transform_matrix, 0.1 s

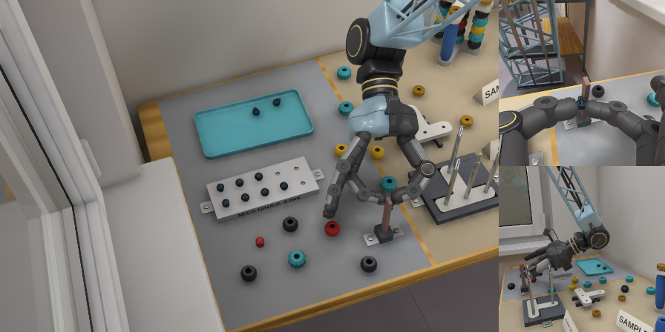R 501 188 857, -88 18 -43, 20 98 0, 7, tips 0 -17 158, 30 95 176, 0 14 160, -30 95 176. Base. Camera -47 462 1715, 62 -6 -78, -19 -98 -8
matrix: -0.426 0.198 -0.883 0.501 0.086 0.980 0.178 0.188 0.901 0.000 -0.435 0.857; gripper: 0.007; thumb: 0.000 -0.017 0.158; index: 0.030 0.095 0.176; middle: 0.000 0.014 0.160; ring: -0.030 0.095 0.176
base: 0.000 0.000 0.000

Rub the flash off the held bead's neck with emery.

matrix: -0.427 0.198 -0.882 0.501 0.086 0.980 0.178 0.188 0.900 0.000 -0.436 0.848; gripper: 0.000; thumb: 0.000 -0.008 0.153; middle: 0.000 -0.001 0.152
